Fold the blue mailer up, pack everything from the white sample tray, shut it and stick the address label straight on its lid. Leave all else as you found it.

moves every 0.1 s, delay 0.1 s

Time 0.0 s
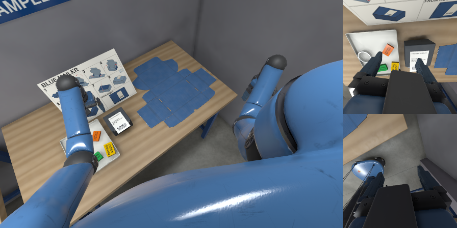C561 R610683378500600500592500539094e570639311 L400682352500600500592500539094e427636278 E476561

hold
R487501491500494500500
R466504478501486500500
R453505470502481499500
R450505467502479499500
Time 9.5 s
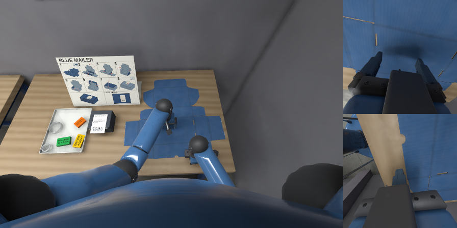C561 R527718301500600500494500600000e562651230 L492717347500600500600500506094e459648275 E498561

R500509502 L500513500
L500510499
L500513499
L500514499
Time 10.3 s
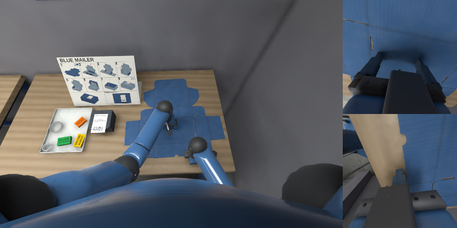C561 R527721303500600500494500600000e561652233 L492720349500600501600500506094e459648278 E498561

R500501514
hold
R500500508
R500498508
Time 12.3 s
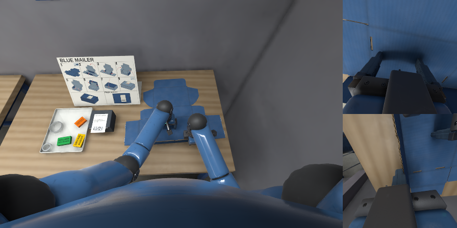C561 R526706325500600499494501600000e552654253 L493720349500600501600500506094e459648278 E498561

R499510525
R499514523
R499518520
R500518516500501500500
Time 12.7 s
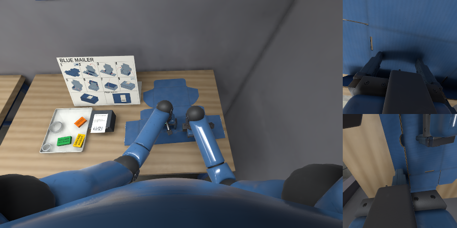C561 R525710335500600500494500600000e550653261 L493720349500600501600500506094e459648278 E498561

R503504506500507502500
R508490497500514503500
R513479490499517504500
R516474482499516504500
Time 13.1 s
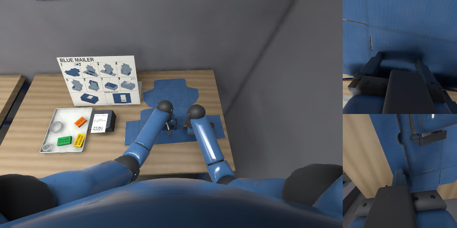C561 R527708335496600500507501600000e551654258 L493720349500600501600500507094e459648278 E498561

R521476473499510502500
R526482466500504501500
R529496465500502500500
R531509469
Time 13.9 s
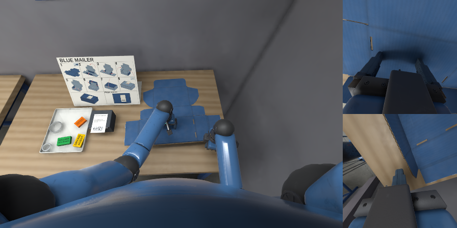C561 R550706317492600500522502598000e552653239 L492720349500600501600500507094e459648278 E498561

R501499533498515499500
R493499536498516500500
R484501535499516500500
R476502531499516500500
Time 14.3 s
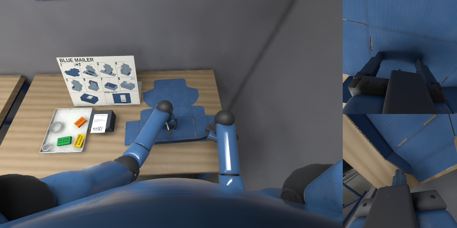C561 R549706330493600499544504590000e553654253 L492720349500600501600500507094e459648278 E498561

R470504523499516500500
R467505514499516500500
R463506504499516501500
R463508496499515501500
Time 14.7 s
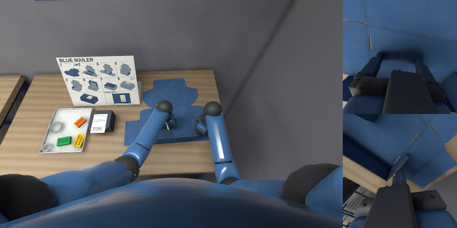C561 R536707338494600499564505576000e551654260 L492720349500600501600500506093e459648278 E498561

R471508490499514501500
R480509487500513501500
R486510484499512501500
R490510483499510500500
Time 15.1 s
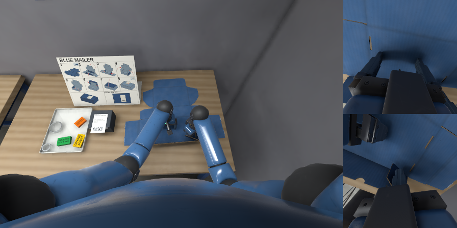C561 R525711332493600500579505561000e551654255 L493720349500600501600500506093e459648278 E498561

R494507489
R499502499
R506492513500495501500
R512480524500490501500
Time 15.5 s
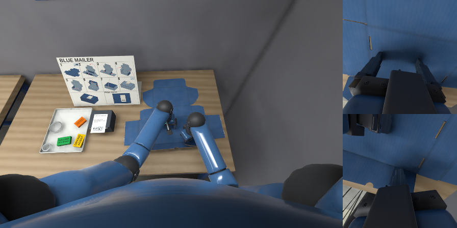C561 R523712328494600500582505556000e552654254 L493720349500600501600500506093e459648278 E498561

R514468521500493500500
R515461515500499499500
R521468519499507499500
R528481528499514499500
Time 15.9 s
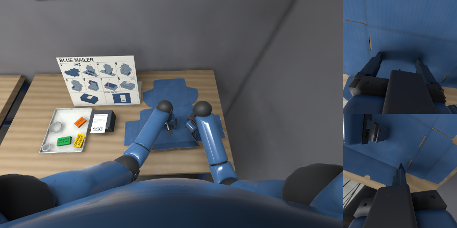C561 R530697336493600500579505561000e551653261 L493720349500600501600500506093e459648278 E498561

R531494535499518498500
R532503539499520497500
R530509541499520497500
R526512541499518497500
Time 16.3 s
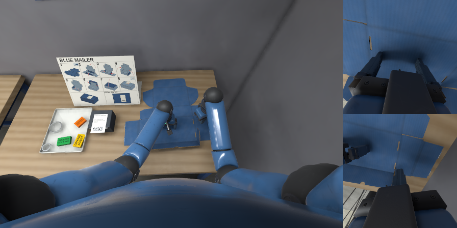C561 R544695351496600500593504537000e551651275 L492720349500600501600500506093e459648278 E498561

R522515543500515498500
R520517544500513498500
R519519544500513498500
R518518541500512498500
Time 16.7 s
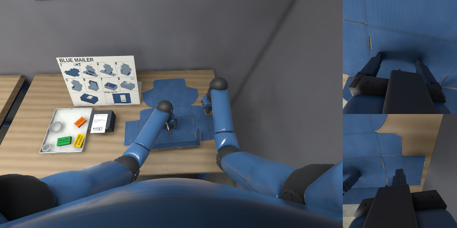C561 R554702369499600499599501515000e554644292 L493720349500600501600500506093e459648278 E498561

R510511525501507499500
R503504509
hold
R499501502
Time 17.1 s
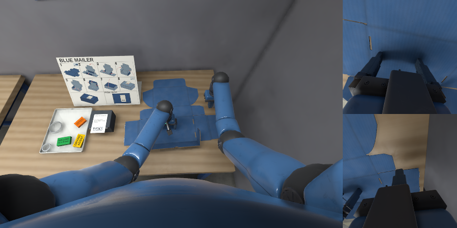C561 R558705377500600500600500506000e555641298 L492720349500600501600500506093e459648278 E498561

hold
hold
R500503503
R500504505
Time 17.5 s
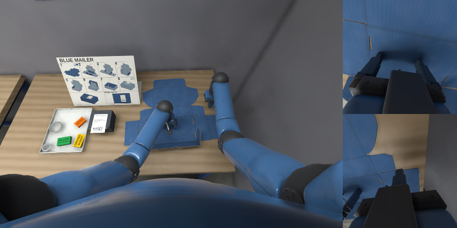C561 R557705377500600500600500506000e555641298 L493720349500600501600500506093e459648278 E498561

hold
hold
R499504503
R498518505
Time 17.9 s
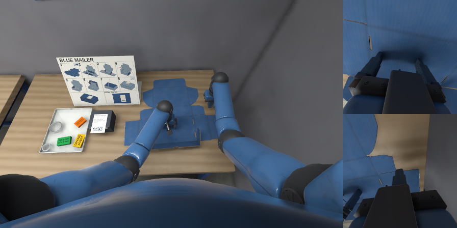C561 R557706378500600501600500506000e555640299 L493720349500600501600500506093e459648278 E498561

R497531507499499500500
R497533505
R497528503
R497520501
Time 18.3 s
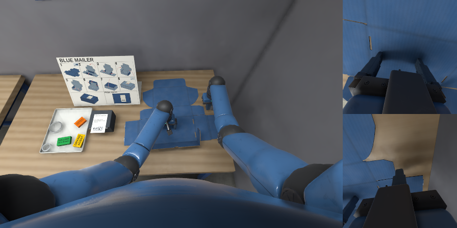C561 R556718379500600499600500507000e554637304 L493720349500600501600500506093e459648278 E498561

R496511502
R493505501
R490503501
R492503501
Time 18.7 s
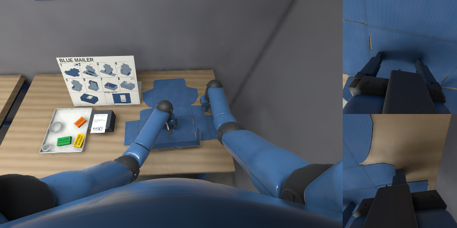C561 R554721380501600500600499507000e553636305 L492720349500600501600500506093e459648278 E498561

R493502501
R493501501
R493499501
R493494501
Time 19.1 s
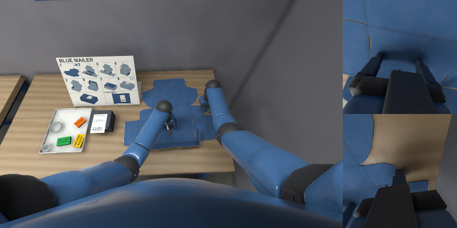C561 R554721379501600500600499507000e552637304 L492720349500600501600500507093e458648278 E498561

R492488501
R489485500
R488484500
R485485500
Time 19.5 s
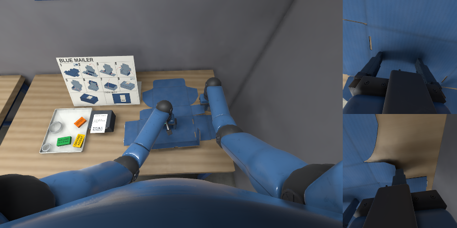C561 R553715379502600500600498507000e552638302 L492720349500600501600500507093e458648278 E498561

R484487500
R482489500
R480492500
R477498499
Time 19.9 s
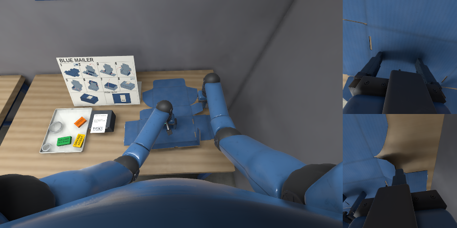C561 R548707379501600500600499507000e550639301 L492720349500600501600500507093e459648278 E498561

R474504499
R473503500
R471501500
R471504500
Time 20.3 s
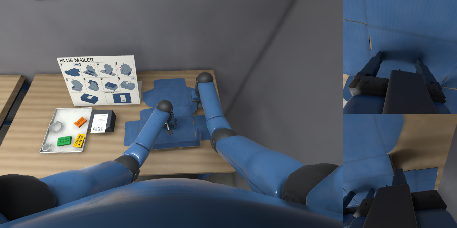C561 R537707378500600500600500507000e546639300 L493720349500600501600500507093e459648278 E498561

R473508500
R475514500
R478520500
R483525501
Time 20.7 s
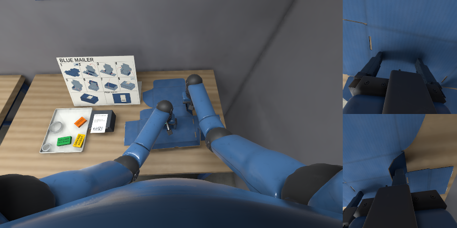C561 R525711377500600500600500507000e541638301 L493720349500600501600500507093e459648278 E498561

R490522501
R503494501
R514464499
R526454496
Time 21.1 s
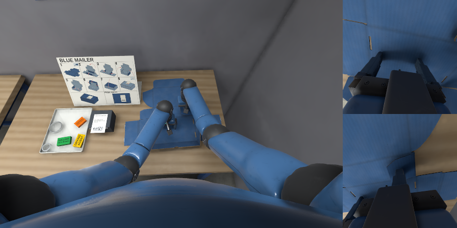C561 R524712376500600500600500507000e542639300 L493720349500600501600500507093e459648278 E498561

R542459492
R555473487
R564493483
R567511478
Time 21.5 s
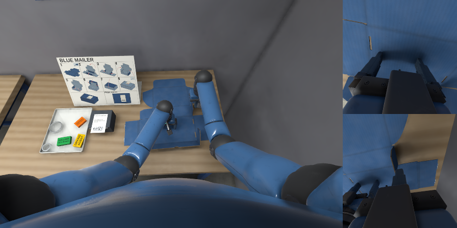C561 R543697371500600501600500507000e551644291 L493720349500600501600500507093e459648278 E498561

R564522474
R560529472
R557532472
R545535477
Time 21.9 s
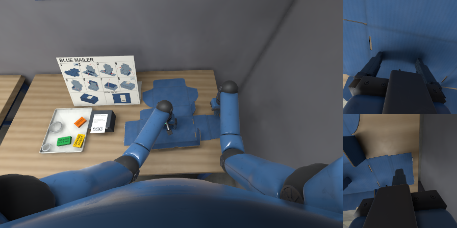C561 R570706359499600500600501507000e558649279 L492720349500600501600500507093e459648278 E498561

R525537487
R509533495
R500521499
R495509501
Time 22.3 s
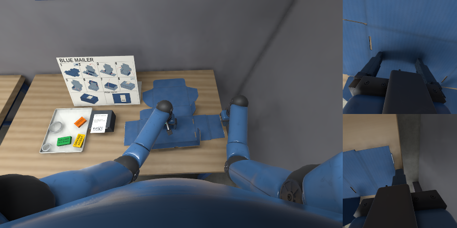C561 R579720353499600500600501507000e560650277 L492720349500600501600500507093e459648278 E498561

R492503501
R491503501
hold
R493502501
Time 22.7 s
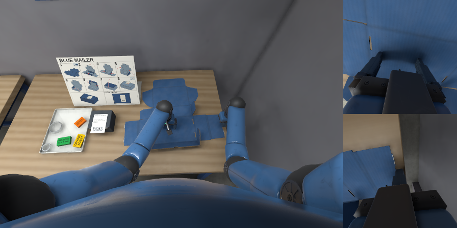C561 R578721353501600500600499507000e558650277 L492720349500600501600500507093e458648278 E498561

R493501501
R493497501
R493491501
R491487501
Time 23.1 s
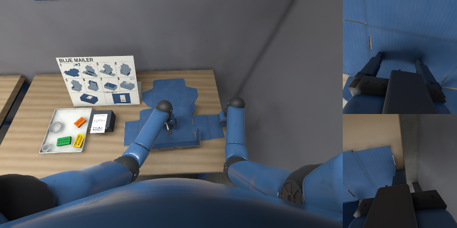C561 R577720353502600500600498507000e558650276 L492720349500600501600500507093e458648278 E498561

R489484501
R488484501
R486485500
R484487500
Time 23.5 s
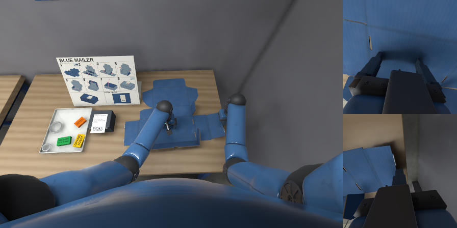C561 R575712353502600500600498507000e557650275 L492720349500600501600500507093e459648278 E498561

R482489500
R479493500499500504500
R476499500499500509500
R472506500499500513500
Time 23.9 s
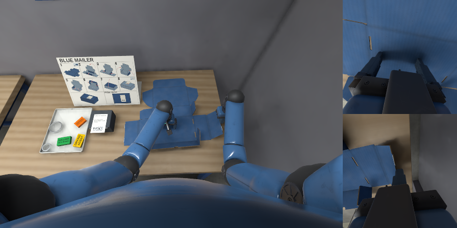C561 R569705353499600500600501507000e557651275 L492720349500600501600500507093e459648278 E498561

R471510500498500514500
R478511501499500511500
R490518501500500506500
R498527501
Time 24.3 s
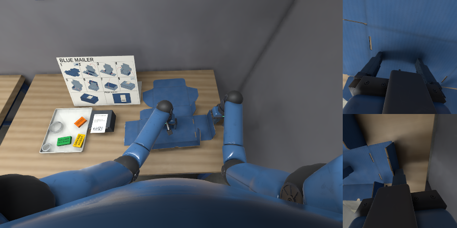C561 R559709352482598499598518507000e557651274 L493720349500600501600500507093e459648278 E498561

R501533502500500499500
R500529502
R496518501
R494506501
